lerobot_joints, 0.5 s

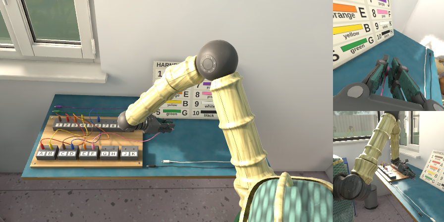R joints 143 13 5 113 -63 -87 -26, 585 -444 81, -43 -77 -47, -89 46 5, 11. Torso joints 465. Base. Camera 204 245 931, 37 -62 -69, -81 -58 10
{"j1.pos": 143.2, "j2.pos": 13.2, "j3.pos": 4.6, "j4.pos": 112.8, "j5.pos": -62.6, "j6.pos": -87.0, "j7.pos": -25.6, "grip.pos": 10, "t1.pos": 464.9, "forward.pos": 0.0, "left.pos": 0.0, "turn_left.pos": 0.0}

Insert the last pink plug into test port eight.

{"j1.pos": 148.6, "j2.pos": 26.2, "j3.pos": 15.0, "j4.pos": 101.4, "j5.pos": -57.2, "j6.pos": -82.3, "j7.pos": -49.2, "grip.pos": 0, "t1.pos": 464.4, "forward.pos": 0.0, "left.pos": 0.1, "turn_left.pos": 0.0}
